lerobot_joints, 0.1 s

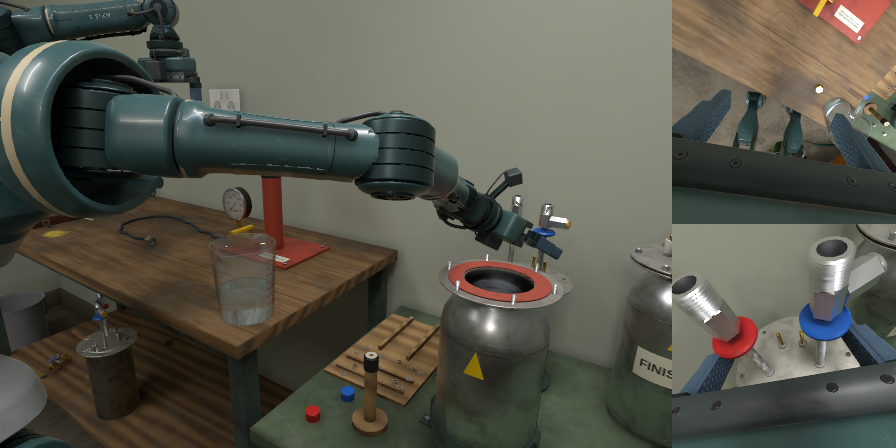R joints 78 70 -100 64 -152 40 86, 564 -704 950, 56 -66 -50, -76 -65 2, 110. L joints 118 12 -97 72 -63 98 -120, 484 27 1175, 0 0 -100, 0 -100 0, 110. Torso joints 413. Base. Camera -317 -609 1231, 91 31 -29, 32 -95 0
{"right_j1.pos": 77.7, "right_j2.pos": 70.1, "right_j3.pos": -99.6, "right_j4.pos": 64.1, "right_j5.pos": -152.2, "right_j6.pos": 39.9, "right_j7.pos": 86.0, "right_grip.pos": 100, "left_j1.pos": 118.5, "left_j2.pos": 12.1, "left_j3.pos": -96.9, "left_j4.pos": 72.2, "left_j5.pos": -63.3, "left_j6.pos": 97.9, "left_j7.pos": -119.8, "left_grip.pos": 100, "t1.pos": 413.4, "forward.pos": 0.0, "left.pos": 0.0, "turn_left.pos": 0.0}

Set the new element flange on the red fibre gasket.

{"right_j1.pos": 77.7, "right_j2.pos": 70.0, "right_j3.pos": -99.5, "right_j4.pos": 64.0, "right_j5.pos": -152.2, "right_j6.pos": 39.9, "right_j7.pos": 86.0, "right_grip.pos": 63, "left_j1.pos": 118.5, "left_j2.pos": 12.1, "left_j3.pos": -96.9, "left_j4.pos": 72.1, "left_j5.pos": -63.3, "left_j6.pos": 97.9, "left_j7.pos": -119.8, "left_grip.pos": 100, "t1.pos": 413.4, "forward.pos": 0.0, "left.pos": 0.0, "turn_left.pos": 0.0}
